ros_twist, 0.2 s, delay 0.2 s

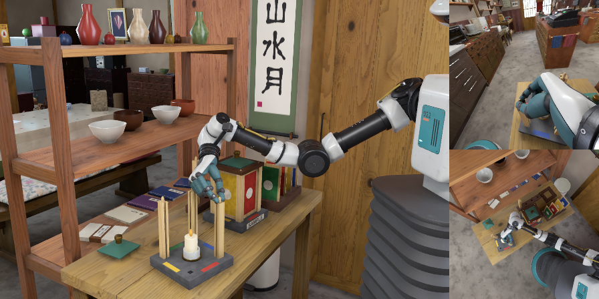R 583 -134 207, -39 57 -72, 81 58 3, 0, tips 19 36 124, 17 53 125, 6 44 67, -10 41 59, -21 40 53. Base. Camera 708 883 640, -13 -95 -27, -99 14 1

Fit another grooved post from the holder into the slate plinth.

twist: {linear: {x: 0.000, y: -0.002, z: 0.030}, angular: {x: 0.00, y: 0.00, z: 0.00}}
gripper: {position: 0.000}
thumb: {thumb_x: 0.000, thumb_y: 0.000, thumb_z: 0.000}
index: {index_x: 0.000, index_y: 0.000, index_z: 0.000}
middle: {middle_x: 0.000, middle_y: 0.000, middle_z: 0.000}
ring: {ring_x: 0.000, ring_y: 0.000, ring_z: 0.000}
little: {little_x: 0.000, little_y: 0.000, little_z: 0.000}
cmd_vel: {linear: {x: 0.000, y: 0.000}, angular: {z: 0.00}}
